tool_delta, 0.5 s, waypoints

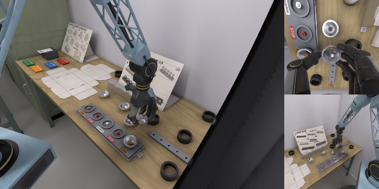R 22 542 569, 2 100 2, 68 -3 73, 58, tips 0 -43 176, 30 24 178, 0 39 178, -30 24 178. Camera 1487, 2 58 82, 100 -4 0

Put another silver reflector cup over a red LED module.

R552403499501500500485t500509498i500494499m500496500r500496498
